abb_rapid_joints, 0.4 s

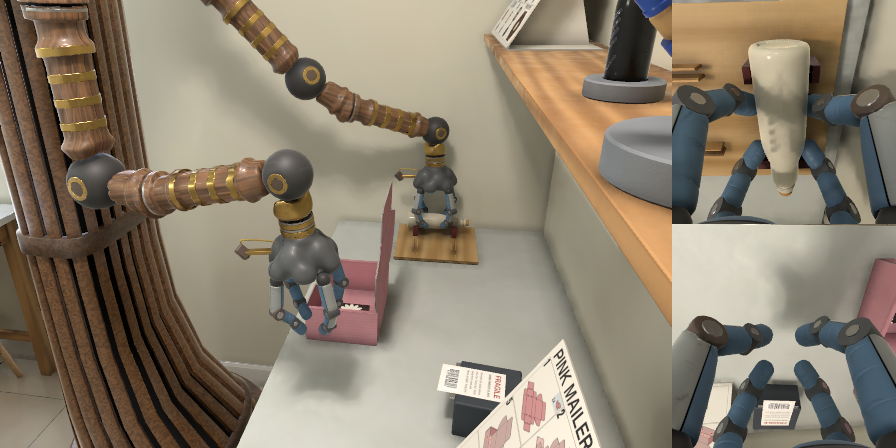R joints 0 -4 12 108 6 -99 -56, 529 -313 936, 11 7 -99, 69 71 12, 40, tips 0 -30 179, 29 0 179, 0 30 179, -30 0 179. L joints 7 37 31 38 -17 -69 -73, 734 457 816, 5 0 -100, -70 72 -4, 57, tips 0 39 179, 42 -2 178, 1 -38 178, -37 2 178. Torso joints 630. Base. Camera 735 -1123 1490, -18 90 -40, 98 19 -2
T_ROB_R: MoveAbsJ [-0.1,-3.6,11.9,107.5,5.9,-98.6,-56.3], vmax, fine, tool0;
T_ROB_R: g_MoveTo 39.6;
T_ROB_R: Set_thumb [0.0,-29.7,179.0];
T_ROB_R: Set_index [29.3,0.0,178.6];
T_ROB_R: Set_middle [0.2,29.5,178.6];
T_ROB_R: Set_ring [-29.9,-0.1,178.9];
T_ROB_L: MoveAbsJ [6.9,36.5,31.5,38.3,-17.3,-68.7,-73.4], vmax, fine, tool0;
T_ROB_L: g_MoveTo 57.5;
T_ROB_L: Set_thumb [0.0,38.9,178.6];
T_ROB_L: Set_index [42.4,-2.3,177.9];
T_ROB_L: Set_middle [1.5,-38.2,178.1];
T_ROB_L: Set_ring [-37.0,1.8,177.6];
Set_torso [629.7];
Set_base [0.0,0.0,0.0];

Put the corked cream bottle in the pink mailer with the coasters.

T_ROB_R: MoveAbsJ [-0.1,-3.6,11.9,107.6,5.9,-98.7,-56.3], vmax, fine, tool0;
T_ROB_R: g_MoveTo 40.2;
T_ROB_R: Set_thumb [0.0,-30.0,179.1];
T_ROB_R: Set_index [29.7,0.0,178.7];
T_ROB_R: Set_middle [0.2,29.9,178.8];
T_ROB_R: Set_ring [-30.1,-0.1,178.5];
T_ROB_L: MoveAbsJ [2.6,33.0,33.0,51.7,-15.8,-77.8,-74.4], vmax, fine, tool0;
T_ROB_L: g_MoveTo 42.5;
T_ROB_L: Set_thumb [0.0,24.7,172.9];
T_ROB_L: Set_index [23.5,1.7,170.9];
T_ROB_L: Set_middle [-0.6,-16.8,169.0];
T_ROB_L: Set_ring [-19.0,-2.3,169.6];
